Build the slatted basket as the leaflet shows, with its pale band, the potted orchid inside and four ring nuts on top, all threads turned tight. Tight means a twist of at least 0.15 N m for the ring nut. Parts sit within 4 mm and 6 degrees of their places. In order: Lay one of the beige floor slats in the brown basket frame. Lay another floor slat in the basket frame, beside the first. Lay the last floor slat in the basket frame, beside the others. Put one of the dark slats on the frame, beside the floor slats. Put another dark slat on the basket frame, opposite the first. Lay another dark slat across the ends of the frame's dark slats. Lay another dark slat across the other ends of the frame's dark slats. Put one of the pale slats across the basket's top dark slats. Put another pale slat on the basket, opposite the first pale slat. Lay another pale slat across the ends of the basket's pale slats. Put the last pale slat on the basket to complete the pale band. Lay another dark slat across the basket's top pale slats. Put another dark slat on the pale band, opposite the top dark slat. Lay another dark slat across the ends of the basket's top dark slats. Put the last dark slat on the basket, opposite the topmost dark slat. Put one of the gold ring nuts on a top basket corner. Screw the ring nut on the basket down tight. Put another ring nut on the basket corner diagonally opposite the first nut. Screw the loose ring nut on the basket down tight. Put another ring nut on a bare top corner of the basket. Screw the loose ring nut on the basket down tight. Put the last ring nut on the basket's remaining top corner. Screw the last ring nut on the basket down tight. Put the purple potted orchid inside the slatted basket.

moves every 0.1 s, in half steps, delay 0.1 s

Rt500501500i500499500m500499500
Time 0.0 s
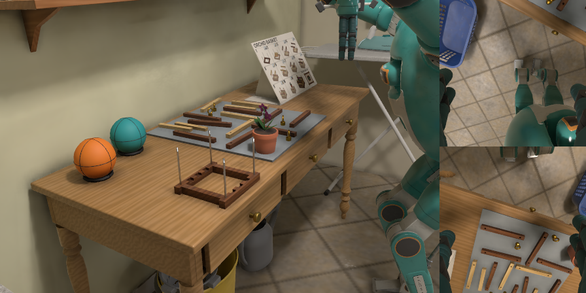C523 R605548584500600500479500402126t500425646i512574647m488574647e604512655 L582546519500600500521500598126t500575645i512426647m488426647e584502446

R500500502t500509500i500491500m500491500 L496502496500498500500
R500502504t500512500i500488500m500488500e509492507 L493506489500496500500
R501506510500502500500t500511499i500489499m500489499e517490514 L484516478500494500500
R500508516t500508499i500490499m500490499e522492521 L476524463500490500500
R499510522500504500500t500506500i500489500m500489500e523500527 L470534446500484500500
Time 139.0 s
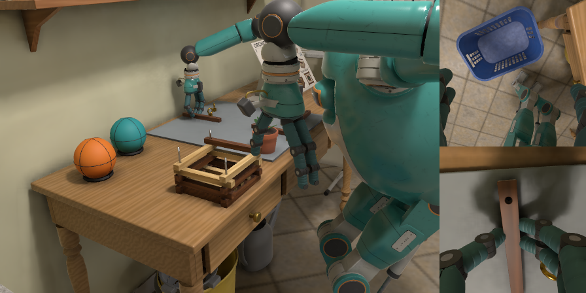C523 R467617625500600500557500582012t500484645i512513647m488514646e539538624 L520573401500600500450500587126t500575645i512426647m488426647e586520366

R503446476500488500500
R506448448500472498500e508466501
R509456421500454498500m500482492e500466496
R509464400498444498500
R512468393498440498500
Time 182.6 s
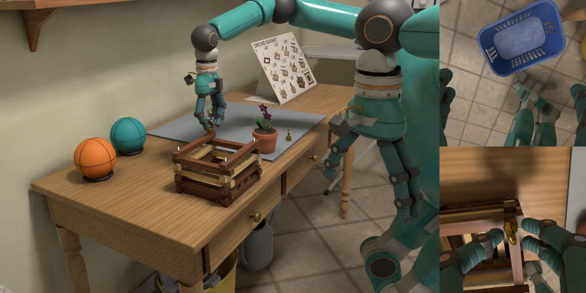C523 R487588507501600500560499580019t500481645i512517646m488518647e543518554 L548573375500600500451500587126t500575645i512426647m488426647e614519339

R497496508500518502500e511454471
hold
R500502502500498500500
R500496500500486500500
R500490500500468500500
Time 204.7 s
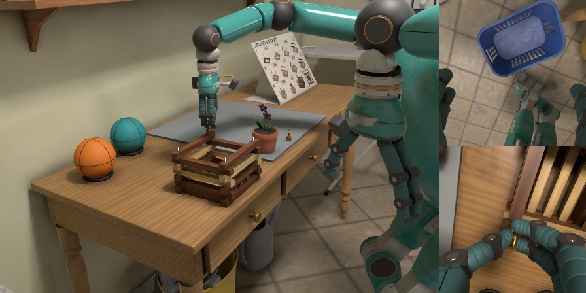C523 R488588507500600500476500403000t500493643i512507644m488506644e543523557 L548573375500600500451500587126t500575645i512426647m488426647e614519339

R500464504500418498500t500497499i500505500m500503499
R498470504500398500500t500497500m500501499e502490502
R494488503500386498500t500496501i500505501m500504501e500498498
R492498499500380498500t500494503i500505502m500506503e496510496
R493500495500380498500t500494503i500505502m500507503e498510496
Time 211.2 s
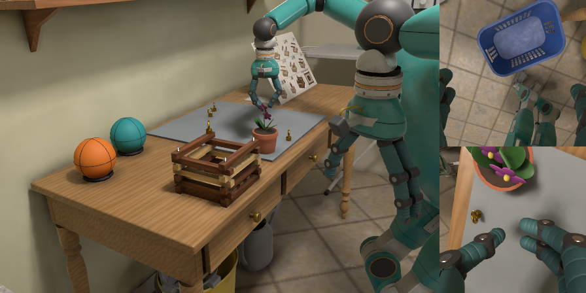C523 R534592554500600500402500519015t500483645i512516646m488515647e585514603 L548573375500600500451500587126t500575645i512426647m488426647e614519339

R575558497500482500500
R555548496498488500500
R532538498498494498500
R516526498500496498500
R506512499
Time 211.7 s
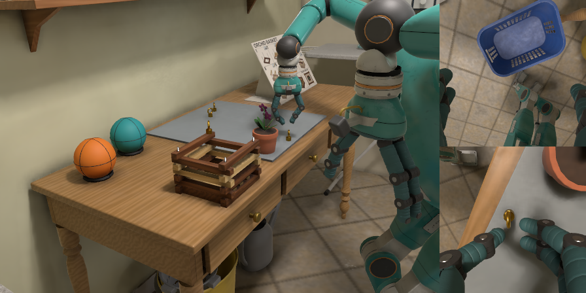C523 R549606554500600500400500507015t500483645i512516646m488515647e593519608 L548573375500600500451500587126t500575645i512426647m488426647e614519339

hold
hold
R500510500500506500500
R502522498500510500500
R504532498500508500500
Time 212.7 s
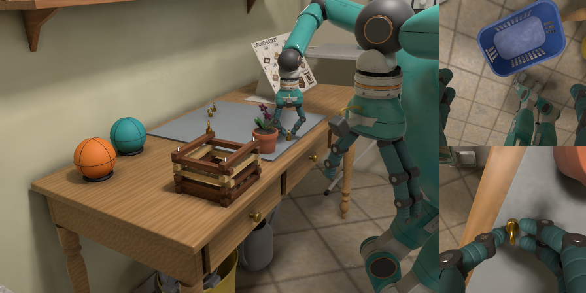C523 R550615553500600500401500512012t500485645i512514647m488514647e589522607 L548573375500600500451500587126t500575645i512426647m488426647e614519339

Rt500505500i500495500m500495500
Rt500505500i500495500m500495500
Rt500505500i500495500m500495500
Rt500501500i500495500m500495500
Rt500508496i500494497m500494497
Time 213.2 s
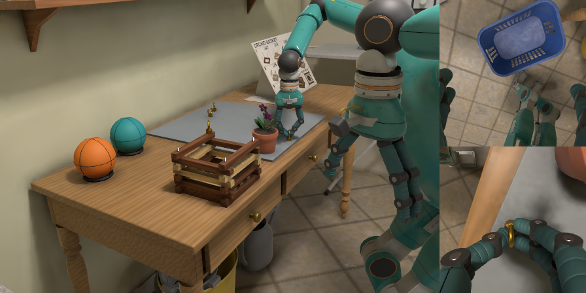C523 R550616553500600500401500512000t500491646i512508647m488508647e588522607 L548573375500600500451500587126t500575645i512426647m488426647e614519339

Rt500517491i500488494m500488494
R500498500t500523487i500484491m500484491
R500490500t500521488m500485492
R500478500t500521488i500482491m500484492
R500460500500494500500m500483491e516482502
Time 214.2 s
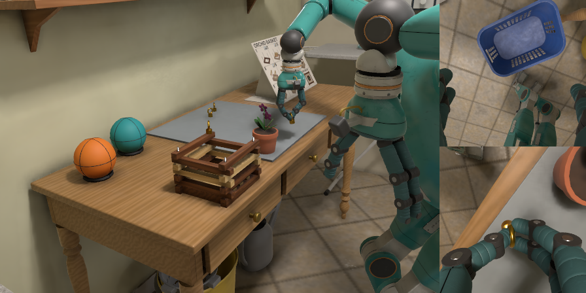C523 R552599552500600500401500485000t500494644i512507646m488506646e595517608 L548573375500600500451500587126t500575645i512426647m488426647e614519339

R506452479500440498500
R501456474500438500500
R497460470498438500500
R494464463498440498500
R489470456500440498500e458478477
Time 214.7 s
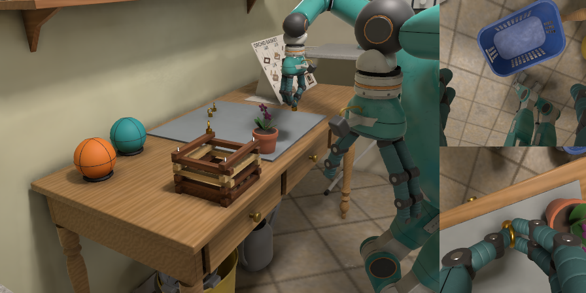C523 R553587545500600500425500434000t500494644i512507646m488506646e594514607 L548573375500600500451500587126t500575645i512426647m488426647e614519339

R483476452500440500500e451478470
R480482447500438500500e445484468
R476486445500438500500e442486463
R472488442498440500500e441486455
R469492440498440500500
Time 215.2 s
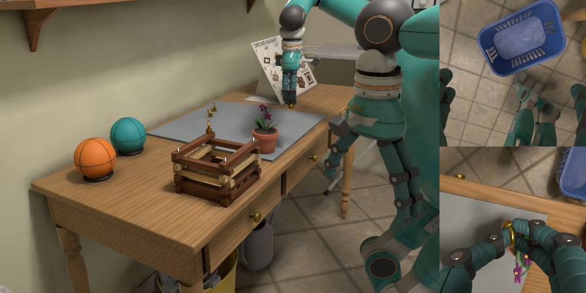C523 R548581532500600500473500404000t500494644i512507646m488506646e580509599 L548573375500600500451500587126t500575645i512426647m488426647e614519339

R465494438500440500500
R463496435500440500500t500519489i500482490
R461498433500438500500
R459500433498438502500e447502439
R457500433498440502500e451502438
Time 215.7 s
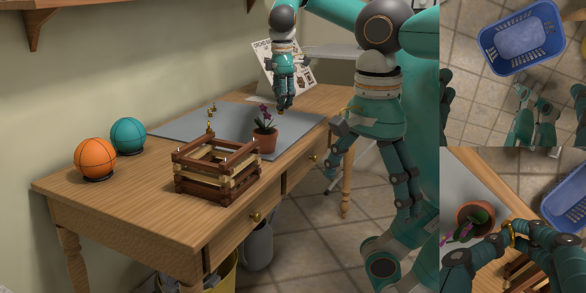C523 R538580514501600501530500405000t500494644i512506646m488506646e563508585 L548573375500600500451500587126t500575645i512426647m488426647e614519339

R457500433500440500500e453506438
R458500431500438500500
R456500430500438502500
R455500432500440502500
R455502432500440500500
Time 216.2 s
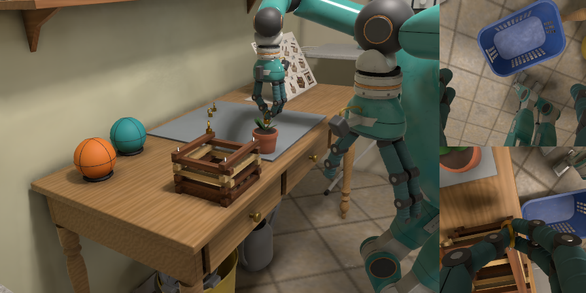C523 R526580495500600500577500436000t500494644i512506646m488506646e550511567 L548573375500600500451500587126t500575645i512426647m488426647e614519339

R456502430500438500500e470516428
R456502430498438502500e474514429
R456500430500440502500e480514427
R456500430500440502500e482520425
R456504430500438500500e485520418
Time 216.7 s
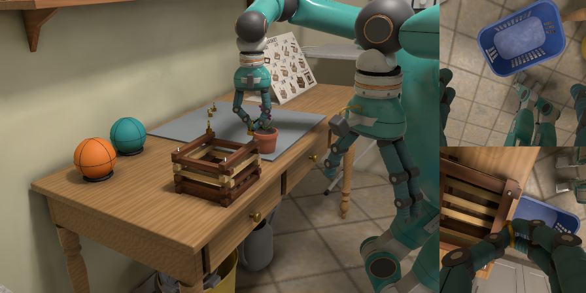C523 R514580477500600500599500488000t500494644i512506646m488506646e542515548 L548573375500600500451500587126t500575645i512426647m488426647e614519339

R456502430500438500500
R457502433500442502500
R463506439500448502500
R467508452500456502500
R474510463500464502500
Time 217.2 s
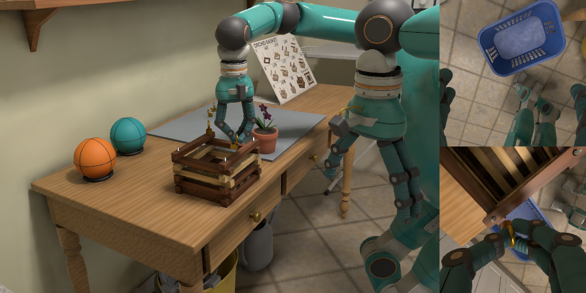C523 R503581459501600500592499539000t500494644i512506646m488506646e540522525 L548573375500600500451500587126t500575645i512426647m488426647e614520339

R485512474500476502500
R492512485500488502500
R494508495
R498504500500498500500
R500500500
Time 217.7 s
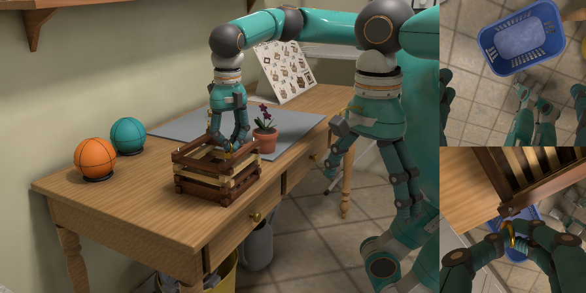C523 R500584454500600500585500553000t500494644i512506646m488506646e541526517 L548573375500600500451500587126t500575645i512426647m488426647e614520339

hold
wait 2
R498500502500500498500
R495500506505500494500
R493502507507500493500
R493502509507500491500
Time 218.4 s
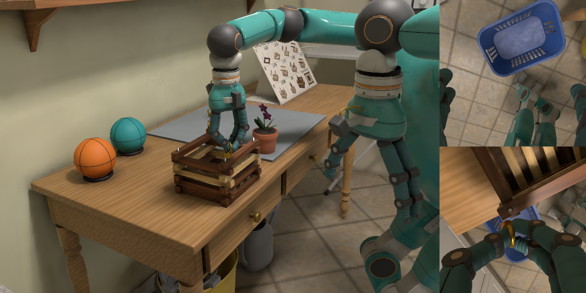C523 R499584455501600501585499553000t500494644i512506646m488506646e541526515 L548573375500600500451500587126t500575645i512426647m488426647e614520339

R493502509507500491500t500518490i500482490
R493502509507500491500
R493500509509500491500
R495500507509500493500
R498504504504500496500
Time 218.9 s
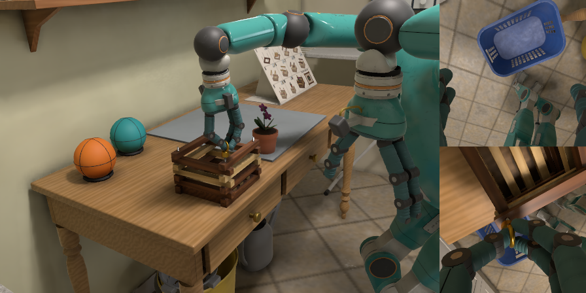C523 R497584458511599508584487553000t500494644i512506646m488506646e543529506 L548573375500600500451500587126t500575645i512426647m488426647e614520339

R498508502
R500512502
R500512500
R500512500
R500512500
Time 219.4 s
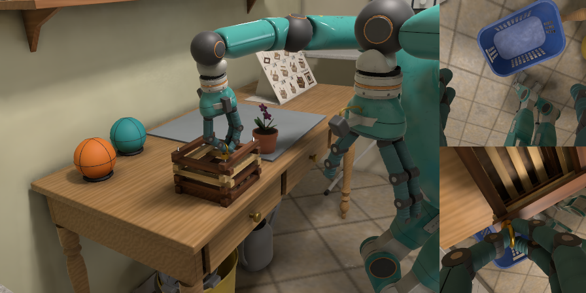C523 R497586458512599510583484553000t500494644i512506646m488506646e544531504 L548573375500600500451500587126t500575645i512426647m488426647e614520339

hold
hold
R500500500
hold
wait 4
R500500500500550502500
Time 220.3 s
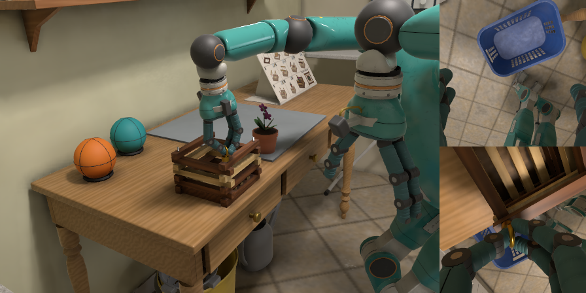C523 R497588458513599510583484553000t500494644i512506646m488505646e544532503 L548573375500600500451500587126t500575645i512426647m488426647e614520339

R500500500500600504500
R500502498497620506500
R500502498497620506500e481490556
R500502498499620506500
R498502498502620504500
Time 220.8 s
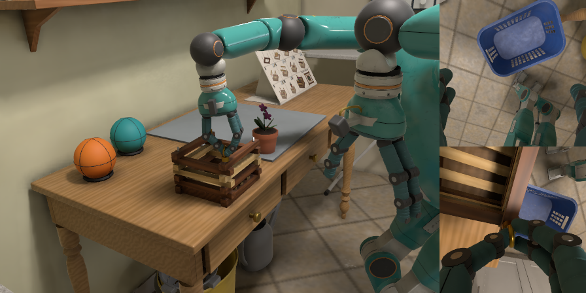C523 R497588458513599496593486466000t500494644i512506646m488506646e541531513 L548573375500600500451500587126t500575645i512426647m488426647e614520339

R498502498502622504500e493482540
R498502498502622504500
R496502498504620504500
R496502500504620502500e501478510
R496502500504622500500t500518491i500482490m500482490
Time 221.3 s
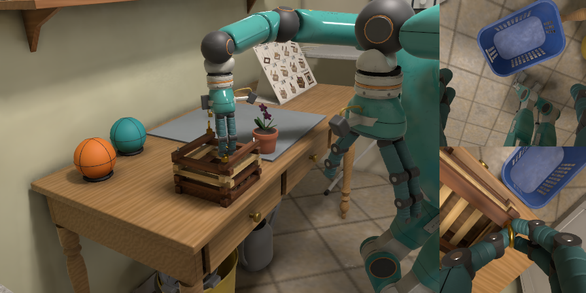C523 R497588457503599489521489403000t500494644i512506646m488506646e539527523 L548573375500600500451500587126t500575645i512426647m488426647e614519339

R496502502504622500500e505476494
R496502504504620500500
R496502504504620500500e506482483
R495500506502622498500
R495500506502622498500e509484477
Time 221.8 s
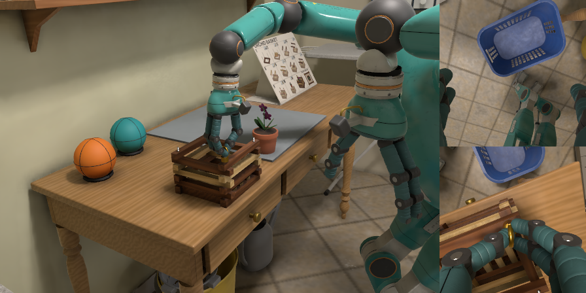C523 R496588457494600494422492439000t500494644i512506646m488505646e541521522 L548573375500600500451500587126t500575645i512426647m488426647e614520339

R497502506502622496500
R499500506500622496500e507492477
R499500506498622498500
R499500506498620498500e506490479
R501502506498620498500
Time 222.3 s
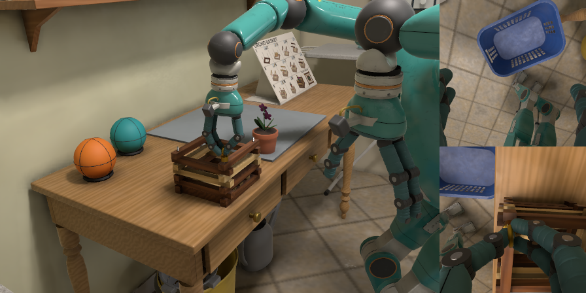C523 R496588458495600501416495554000t500493645i512506646m488505646e542518517 L548573375500600500451500587126t500575645i512426647m488426647e614519339

R502500504496622498500
R502500502494622499500e503492494
R502500502494616499500t500515493i500486494m500487494
R502500500496590500500t500505498i500495498m500496498
R502500500498562500500t500499500i500501500m500501500e502492498
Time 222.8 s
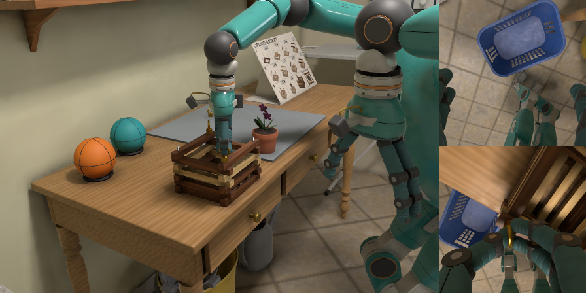C523 R497588459500600501509499600000t500492645i512506646m488505646e544516514 L548573375500600500451500587126t500575645i512426647m488426647e614519339

R502500500498548502500t500498500i500502500m500502500
R502500500498544502500t500498499i500504500m500503500
R502500500498544500500t500497499i500505500m500503499e512478485 Le500500502
R500500500498532500500t500491499i500509500m500510499e515472474
R498498500t500490500i500508501m500509500
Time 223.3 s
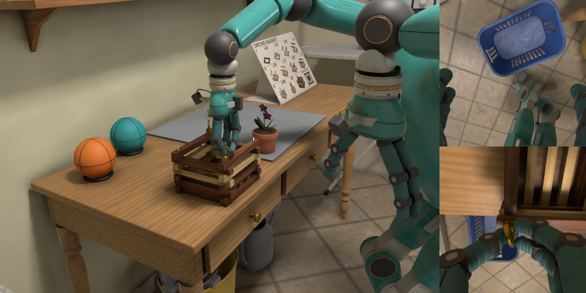C523 R497588459500600500550500586005t500488645i512510646m488510646e545512513 L548573375500600500451500587126t500575645i512426647m488426647e614519339

R498498500500494500500m500506501
R498498502500480500500t500498501
R498484500500454500500
R500468500500426498500i500501500
R498470500502404498500t500501500e499500508
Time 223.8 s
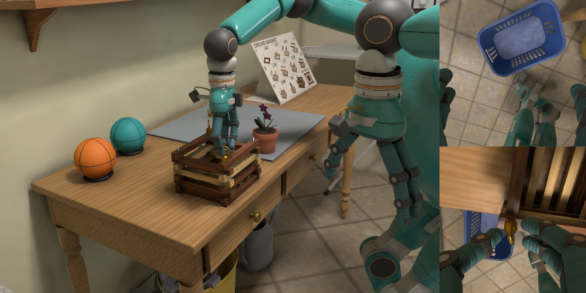C523 R497585459500600500530500595020t500480646i512517647m488518647e546511512 L548573375500600500451500587126t500575645i512426647m488426647e614519339

R496484500502388498500e495506506 Le500506498
R496494498500382498500e493514505
R496500498500380498500
R496498498500380498500
R498500496500380498500e498512502
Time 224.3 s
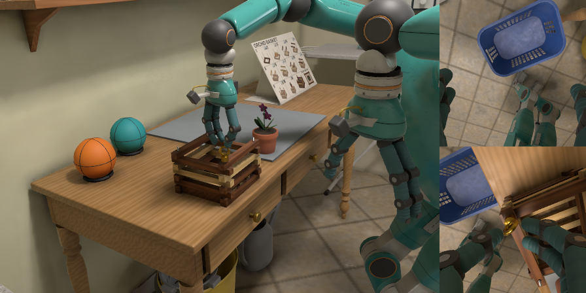C523 R496582458500600500432500573020t500481646i512518647m488518647e545513514 L548573375500600500451500587126t500575645i512426647m488426647e614520339

R500502496500380498500
R503500494500380500500
R502502496500380500500e493512505
R502500498502380498500
R504500498502378498500
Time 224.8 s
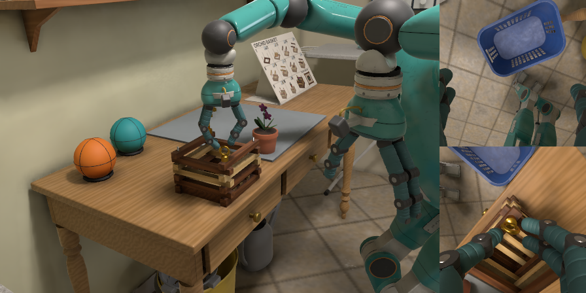C523 R496582457500600500404500471020t500481646i512518647m488518647e543517515 L548573375500600500451500587126t500575645i512426647m488426647e614520339

R506500499500378498500e495506506
R504500500500380498500
R504500502500380498500
R504500502500380498500e497506508
R502500504502380498500
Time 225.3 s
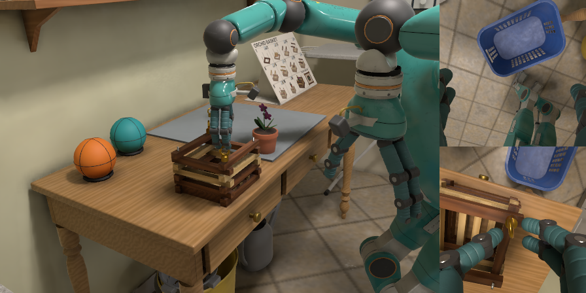C523 R497582458500600500485500401020t500481646i512518647m488518647e542520517 L548573375500600500451500587126t500575645i512426647m488426647e614520339

R502500504502380500500
R502504504500380498500e495512509
R497498506500380498500
R498500504500380498500
R496502504500380498500e498508502
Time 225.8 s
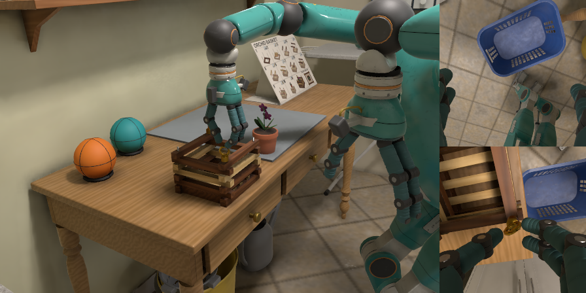C523 R497582459500600500582500443020t500481646i512518647m488518647e541522519 L548573375500600500451500587126t500575645i512426647m488426647e614520339

R494500501502378498500
R494498499502378500500
R496502500500382500500e498508502
R496500502500416500500
R498498500500462500500
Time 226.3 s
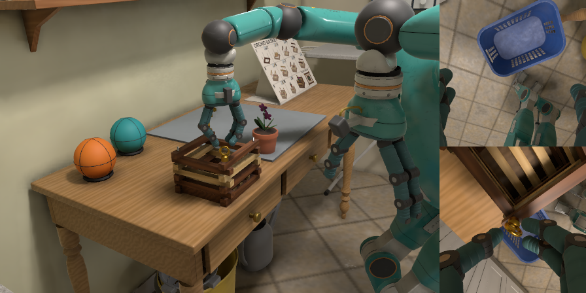C523 R496582459500600500589500546020t500481646i512518647m488518647e540525519 L548573375500600500451500587126t500575645i512426647m488426647e614520339

hold
hold
R505500491
R510504483t500505500i500496500m500496500
R508524487i500495500m500495500
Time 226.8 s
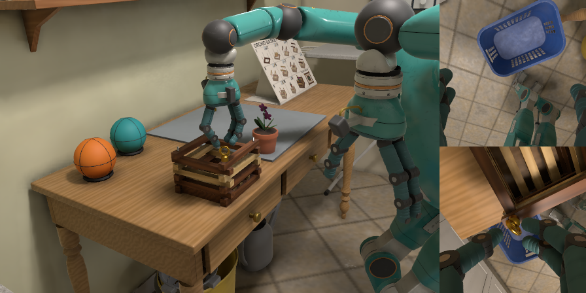C523 R496582458500600500584500554020t500481646i512518647m488518647e541525519 L548573375500600500451500587126t500575645i512426647m488426647e614520339

R502542496500508500500t500505500i500495500m500495500
R498532500500546500500t500505500i500495500m500495500
R496510500500588500500t500505500i500495500m500495500e503498492
R496500500500610502500t500505500i500495500m500495500e503488492
R494500499500614502500t500506500i500494500m500494500
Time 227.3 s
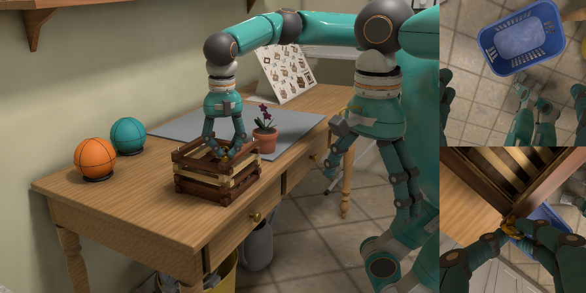C523 R496588457500600500599500512005t500489646i512511647m488510647e540528517 L548573375500600500451500587126t500575645i512426647m488426647e614520339

R494500501498614502500i500494500m500494500
R494498503498614502500t500506497i500494498m500496498e500492498
R496502504500614502500t500507497i500492497m500495498
R495502506500614502500
R497502506500612502500e502492502
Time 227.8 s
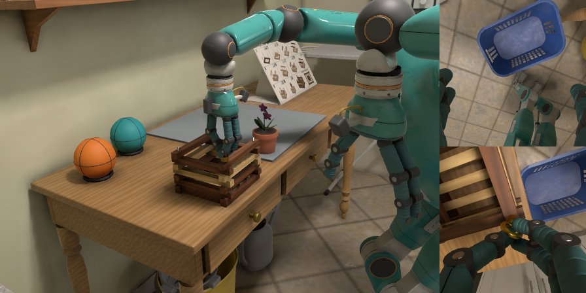C523 R495588457500600500559500419000t500495645i512507647m488504646e541526516 L548573375500600500451500587126t500575645i512426647m488426647e614520339

R497500508498614502500
R499502508500614502500e502486502
R501502506500614500500e504486502
R503502506500614500500
R503502506500614502500
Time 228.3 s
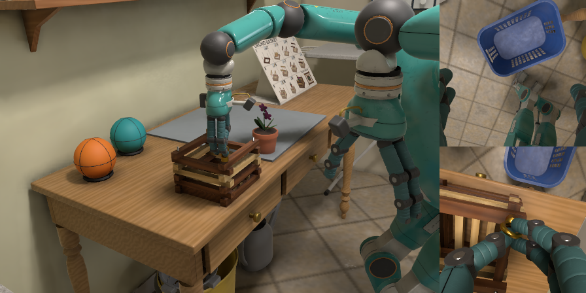C523 R495588459500600500458500409000t500495645i512506647m488504646e541523517 L548573375500600500451500587126t500575645i512426647m488426647e614520339

R506502505500612502500e504484504
R506502503500612502500i500495498
R506502501500614500500t500500499i500499499m500501500
R506502501498604500500t500492500i500506499m500508500e504484500
R504500498t500487501i500511500m500513501
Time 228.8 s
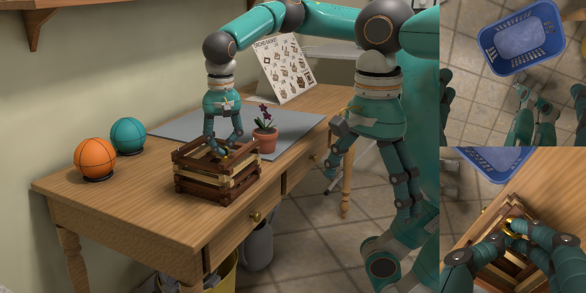C523 R496588460500600500400500491000t500494645i512506646m488505646e542520518 L548573375500600500451500587126t500575645i512426647m488426647e614519339

R500494498500500500500t500487501i500512501m500512501
R496478500502452500500t500489501i500511501
R496466500502420500500t500496500i500504500
R496472498500400498500t500500499
R496486496500390498500t500502500i500499500e498508496
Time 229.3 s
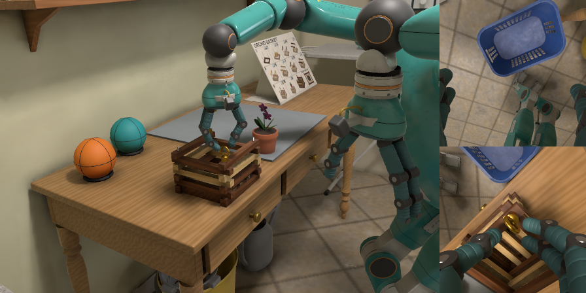C523 R496583459500600500407500464022t500479646i512519647m488518647e542518518 L548573375500600500451500587126t500575645i512426647m488426647e614520339

R499496494500388498500t500501500e501504494
R501498494500388500500
R502502496502388498500
R502498498502386498500
R502500498500386498500e498508502
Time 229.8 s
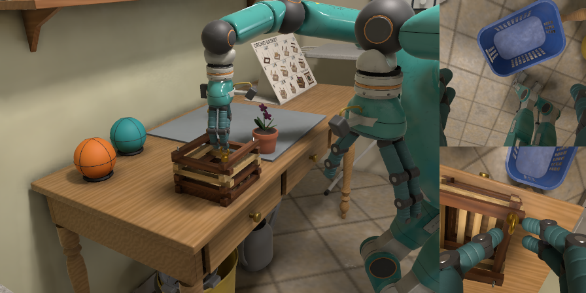C523 R496582458500600500484500401020t500481646i512518647m488518647e542521517 L548573375500600500451500587126t500575645i512426647m488426647e614520339

R502500500500388500500
R502502500500388500500
R502502502502388498500e498508502
R502500502502388498500
R502500502500388498500e498504504
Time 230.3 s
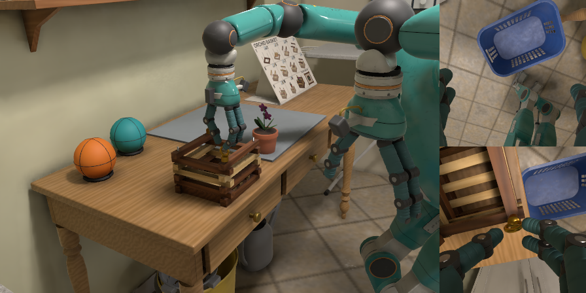C523 R496582459500600500578500437020t500481646i512518647m488518647e541523518 L548573375500600500451500587126t500575645i512426647m488426647e614520339

R500500504500386498500
R496498504500386500500
R496500504500388500500e496504500
R494500501502396498500
R496500500502434500500
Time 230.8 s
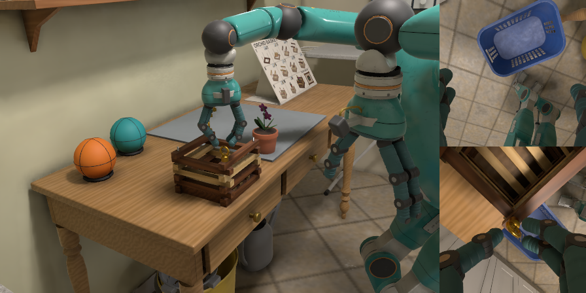C523 R496582459500600500593500536020t500481646i512518647m488518647e540525519 L548573375500600500451500587126t500575645i512426647m488426647e614520339

R500502500500474500500
R500500502
hold
R500504500t500501500i500499500m500498500
R500524500t500504499i500497499m500496499
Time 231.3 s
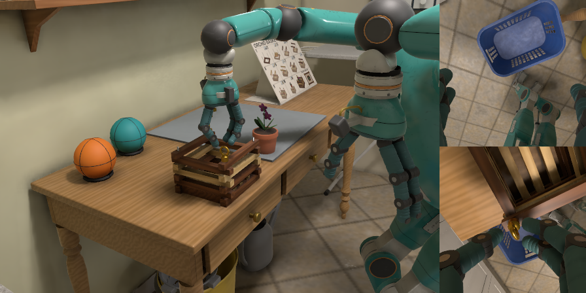C523 R495582459500600500584500554020t500481646i512518647m488518647e540525519 L548573375500600500451500587126t500575645i512426647m488426647e614520339

R502540500500510500500t500502500i500498500m500498500
R504530500500550500500t500503499i500498499m500497499
R504510502500594502500t500499500i500501500m500499500e500494504
R504502500500616502500t500500501i500499500m500500499e504486504
R506500499498620502500t500499501i500501501m500499500
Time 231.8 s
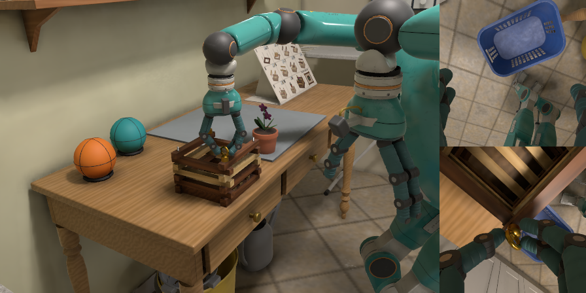C523 R496588460500600500600500510016t500483645i512516646m488516647e540528520 L548573375500600500451500587126t500575645i512426647m488426647e614520339

R506500499498622502500t500504499i500498500m500495499
R504500498500622500500t500510496i500494498m500491497e504488498
R504500496500620500500t500513495i500492497m500489496
R505498494500620502500t500510496
R503500494500620502500i500496499m500491498e505490494
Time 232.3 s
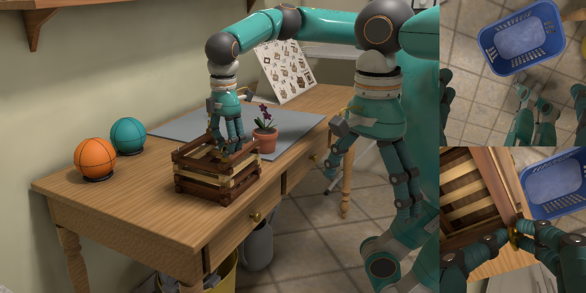C523 R498588459500600500552500414004t500490643i512510644m488511645e540525520 L548573375500600500451500587126t500575645i512426647m488426647e614520339

R501498492498620502500t500503499m500495499
R501498494498622502500e503488492
R499500494500622502500m500498500
R496500496500620502500t500502500m500499500e505490489
R496500496498620502500i500499500
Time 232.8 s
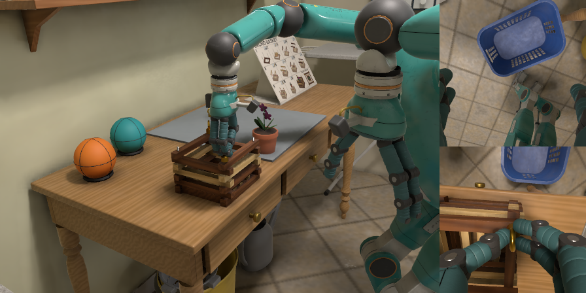C523 R498588457500600500445500416001t500490643i512508644m488508645e541523518 L548573375500600500451500587126t500575645i512426647m488426647e614520339

R496500496498620502500e503490488
R494500497500620500500t500503499
R494500499500622502500e506488487
R494500499500622502500t500504499i500498500m500497499
R494500501498620502500
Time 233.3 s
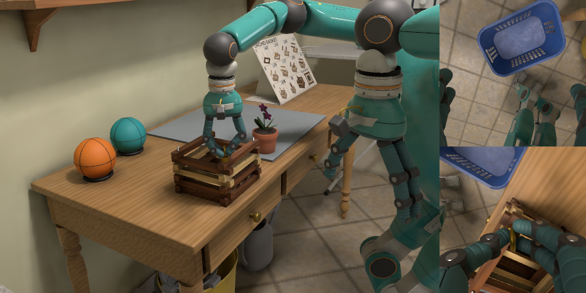C523 R496588457500600500401500513001t500490644i512508644m488509646e542520514 L548573375500600500451500587126t500575645i512426647m488426647e614520339

R494500503498620502500t500506498i500497499m500495499e504488496
R494500503500620502500t500505498i500497499m500496499
R496500504500620502500t500506498i500496499m500496499
R497500506500622502500t500505498m500497499e505486494
R497500508500622502500i500495498
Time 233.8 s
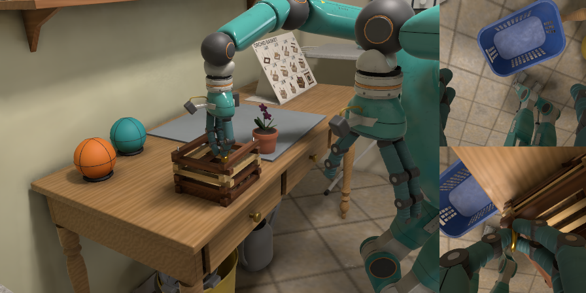C523 R495588457500600500468500595000t500492644i512508645m488507646e543518513 L548573375500600500451500587126t500575645i512426647m488426647e614520339

R499500506500620502500t500503499e506484497
R501498506498610502500t500502499i500497499m500498500e509480495 Le502496500
Rt500501500i500499500m500499500
R500494500500500500500t500499500i500501501m500500499
R498478498500450498500t500498499i500503500m500502499
